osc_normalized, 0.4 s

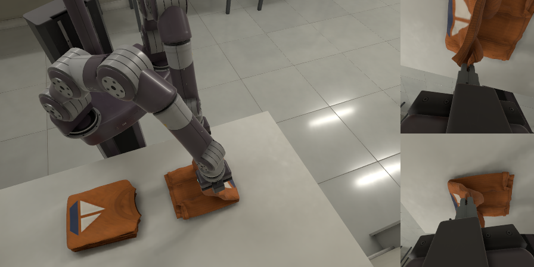R 505 -53 966, 8 12 -99, -53 -84 -14, 3. L 359 39 964, 7 11 -99, -52 -84 -14, 4. Base. Camera 667 -348 1732, -36 46 -82, 79 61 0

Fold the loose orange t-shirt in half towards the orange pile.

[-0.126, -0.202, -0.177, 0.170, -0.119, 0.034, 1.00, -0.123, -0.203, -0.171, 0.182, -0.111, -0.024, 1.00, 0.000, 0.000, 0.000]
